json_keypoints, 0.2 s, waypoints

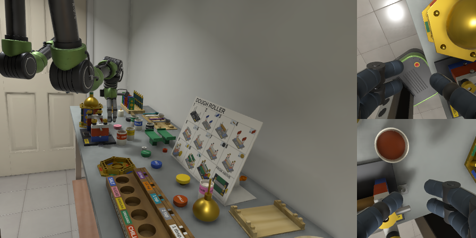R 394 84 128, -9 -30 -95, -30 -90 32, 24, tips 0 -23 145, 12 17 147, -12 18 147. L 334 410 202, 0 0 -100, 77 -64 0, 28, tips 0 23 145, 12 -22 147, -12 -22 146. Base. Camera -110 -924 456, 65 71 -26, 75 -65 10
{"right": {"points": [405.2, 119.9, 242.2, 400.5, 103.4, 121.5, 387.4, 63.9, 135.3], "thumb": [0.0, -23.4, 144.9], "index": [11.5, 16.9, 146.5], "middle": [-11.5, 18.2, 146.6]}, "left": {"points": [334.2, 410.6, 322.1, 352.8, 394.5, 202.1, 315.8, 425.6, 202.0], "thumb": [0.0, 23.1, 145.2], "index": [11.5, -22.3, 146.7], "middle": [-11.5, -22.3, 146.4]}, "base": [0.0, 0.0, 0.000]}

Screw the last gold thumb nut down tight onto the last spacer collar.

{"right": {"points": [367.5, 128.2, 241.4, 367.0, 109.6, 120.4, 364.0, 64.3, 137.1], "thumb": [0.0, -23.7, 144.9], "index": [11.5, 22.1, 146.7], "middle": [-11.5, 22.2, 146.6]}, "left": {"points": [333.0, 409.5, 322.8, 351.8, 393.3, 202.9, 314.5, 424.8, 202.7], "thumb": [0.0, 23.1, 145.3], "index": [11.5, -22.6, 146.8], "middle": [-11.5, -22.4, 146.4]}, "base": [-0.1, 0.0, 0.000]}
